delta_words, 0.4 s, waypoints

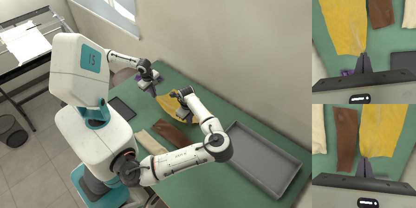R 116 908 640, 12 99 11, 72 -16 67, 2. L -81 907 850, 12 99 11, -72 16 -67, 2. Base. Camera 1025, -6 76 65, 100 7 0

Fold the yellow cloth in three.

R left 25 down 22 near 24 tipnear 3 tipleft 4 open 1 L left 25 down 23 near 24 tipnear 3 tipleft 4 open 1 B500500500
